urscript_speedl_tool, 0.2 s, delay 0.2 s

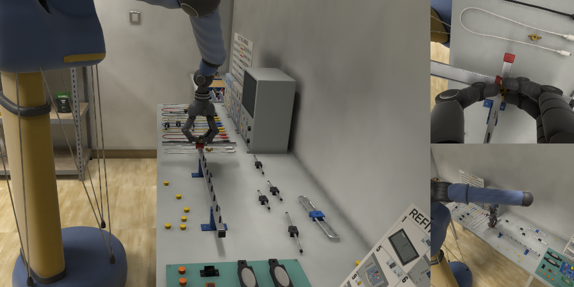R -31 579 1490, -1 100 -1, 95 1 31, 4, tips 0 -16 159, 15 8 160, -15 12 160. Base. Camera 676, 2 37 93, 100 -6 0

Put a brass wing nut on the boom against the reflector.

speedl(in_tool([0.006, -0.001, -0.069, 0.01, 0.00, -0.37]), a=5)
rq_move(245)
set_thumb([0.000, -0.032, 0.013])
set_index([0.000, 0.017, 0.005])
set_middle([0.000, 0.032, 0.013])
set_base([0.000, 0.000, 0.00])
